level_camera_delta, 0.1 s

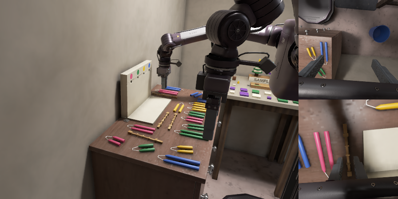R 104 436 1207, 3 100 -6, -37 -4 -93, 24. L 155 242 439, 0 100 0, -37 0 -93, 110. Base. Camera 501, 1 40 92, 100 -3 0

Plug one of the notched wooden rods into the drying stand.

R497504502500500501500 L500500500500500500500 B500500500
